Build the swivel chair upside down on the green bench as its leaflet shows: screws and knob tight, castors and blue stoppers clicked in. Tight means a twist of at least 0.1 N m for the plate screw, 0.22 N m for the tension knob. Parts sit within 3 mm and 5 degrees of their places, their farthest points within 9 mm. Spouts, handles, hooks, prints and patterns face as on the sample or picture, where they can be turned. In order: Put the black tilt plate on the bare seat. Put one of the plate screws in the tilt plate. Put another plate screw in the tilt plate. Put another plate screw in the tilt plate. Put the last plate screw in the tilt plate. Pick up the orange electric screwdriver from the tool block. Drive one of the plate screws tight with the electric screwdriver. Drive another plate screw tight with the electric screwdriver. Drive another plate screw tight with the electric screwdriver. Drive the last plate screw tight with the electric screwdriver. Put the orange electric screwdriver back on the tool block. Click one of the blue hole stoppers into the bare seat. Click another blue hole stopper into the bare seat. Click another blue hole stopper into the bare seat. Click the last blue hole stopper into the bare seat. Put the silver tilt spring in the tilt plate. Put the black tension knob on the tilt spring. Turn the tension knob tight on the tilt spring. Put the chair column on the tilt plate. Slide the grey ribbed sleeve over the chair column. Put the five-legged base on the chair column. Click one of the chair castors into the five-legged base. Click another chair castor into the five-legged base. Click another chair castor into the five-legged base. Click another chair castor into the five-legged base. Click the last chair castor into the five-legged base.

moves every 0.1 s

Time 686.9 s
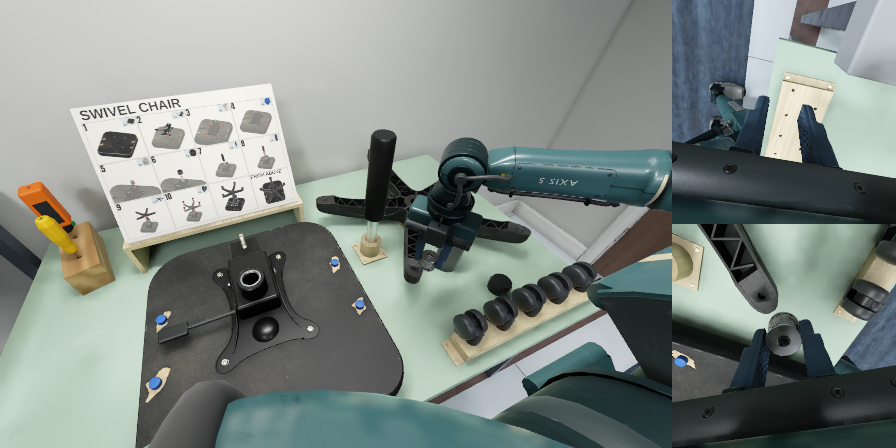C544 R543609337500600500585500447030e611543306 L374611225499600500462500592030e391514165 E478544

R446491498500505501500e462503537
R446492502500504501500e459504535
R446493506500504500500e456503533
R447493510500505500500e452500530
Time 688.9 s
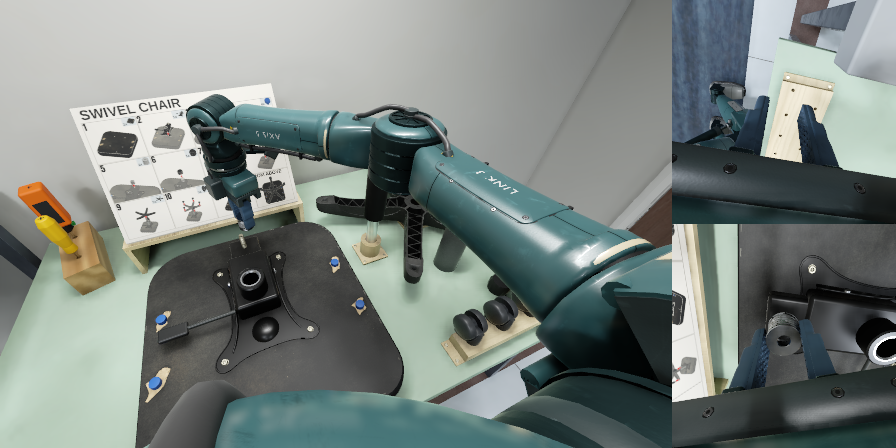C544 R452602358499600499569500428030e522544328 L374611225499600500462500592030e391514165 E478544

hold
R495502496
R491504492
R491506493
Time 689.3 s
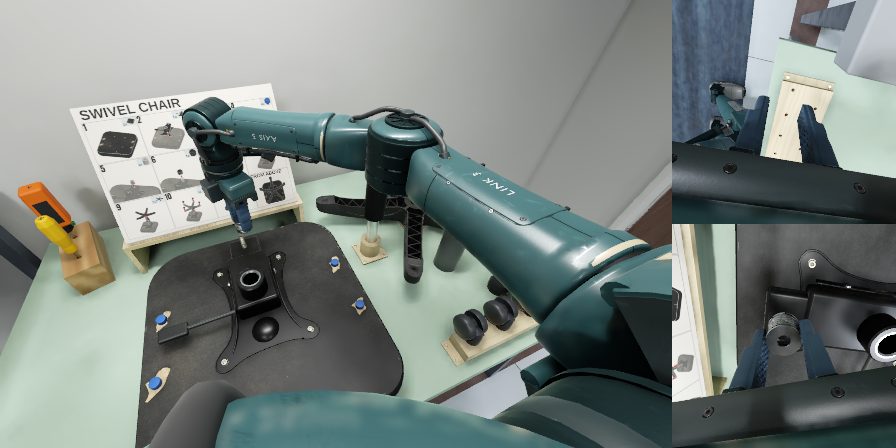C544 R450603356499600499569500428030e521545328 L374611225499600500462500592030e391514165 E478544

R495508496
R497509498
R499510499
R500514500
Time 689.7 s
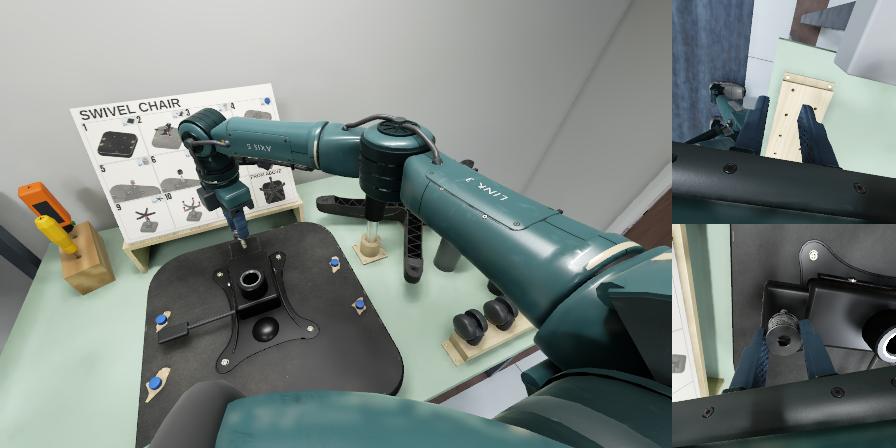C544 R449607355499600499569500428030e519546327 L374611225499600500462500592030e391514165 E478544

R501519500
R500519500
R500516501
R500510500
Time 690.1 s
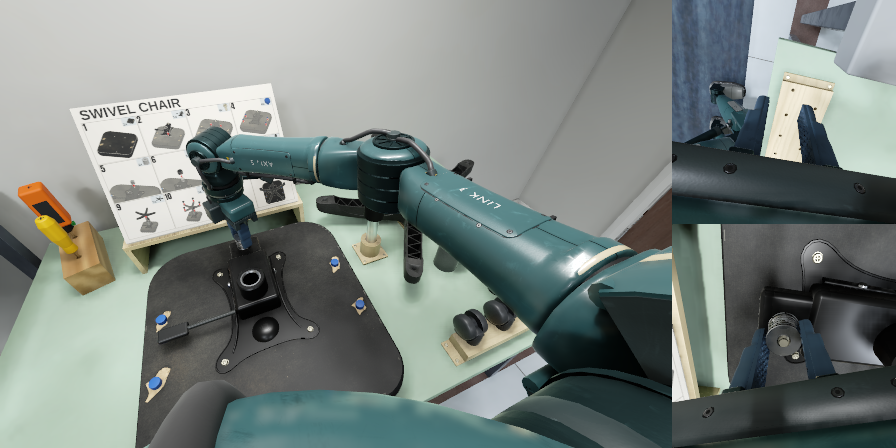C544 R449614355499600499569500428030e518550326 L374611225499600500462500592030e391514165 E478544

hold
hold
R500500500500500500519
hold
